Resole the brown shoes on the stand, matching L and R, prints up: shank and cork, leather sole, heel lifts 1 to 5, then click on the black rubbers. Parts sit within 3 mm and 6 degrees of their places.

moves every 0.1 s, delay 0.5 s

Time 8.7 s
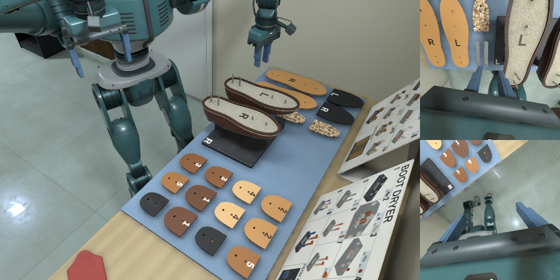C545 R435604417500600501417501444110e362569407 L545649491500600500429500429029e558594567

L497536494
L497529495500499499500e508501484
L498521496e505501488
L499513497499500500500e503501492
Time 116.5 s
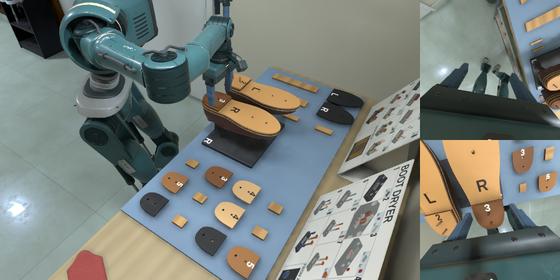C545 R508648444501600499442500419083e477585376 L512632548500600501528500404092e474583612

R501524453
R502530459500500500500
R501537467
R501542475
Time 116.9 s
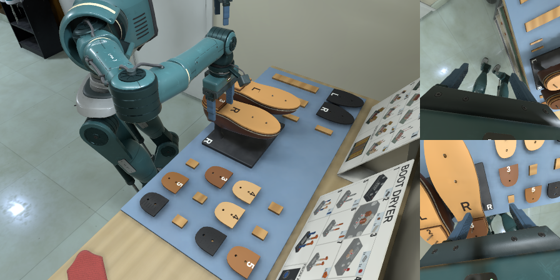C545 R508651424501600500442500419083e461590365 L512632548500600500528500404092e474583612

R501542485
R501538493
R501533498
R500525500
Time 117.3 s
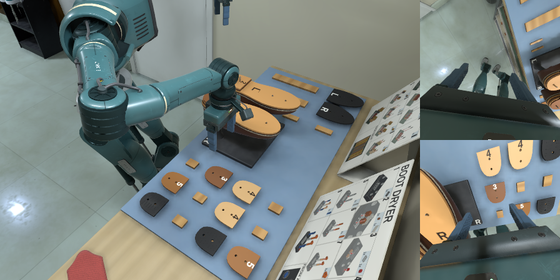C545 R508664406500600500442500419083e450595360 L512632548500600501528500404092e474583612

R500517500
R500510500
R501506500
hold
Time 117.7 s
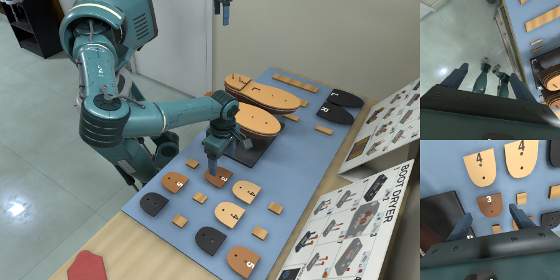C545 R508681402500600500442500418083e451598361 L512632548500600501528500404092e474583612

hold
hold
hold
hold
